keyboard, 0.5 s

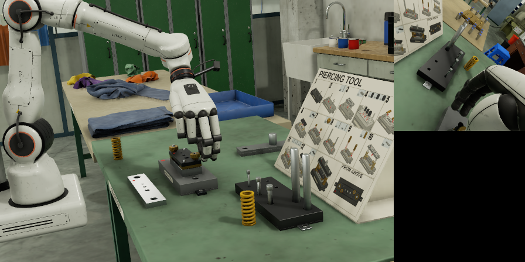R -11 378 1288, 0 100 0, 30 0 -95, 37, tips 23 37 177, 33 96 178, 9 96 178, -14 57 94, -30 56 84. Base. Camera 469, -2 24 97, 100 9 0

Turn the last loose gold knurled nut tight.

> a26 w22 thumb -3 -2 0
